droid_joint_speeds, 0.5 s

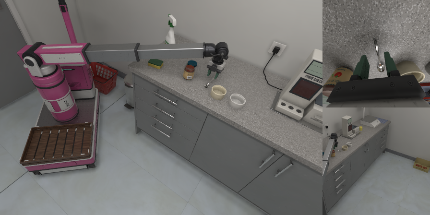R joints -72 101 320 377 0 -101 117, 309 1160 52, 0 0 -100, 71 71 0, 40. Camera 1193 615 796, -64 16 -75, 17 98 7

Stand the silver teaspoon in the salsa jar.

[-0.03, -0.06, 0.008, 0.007, 0.00, 0.06, 0.03, 0.57]
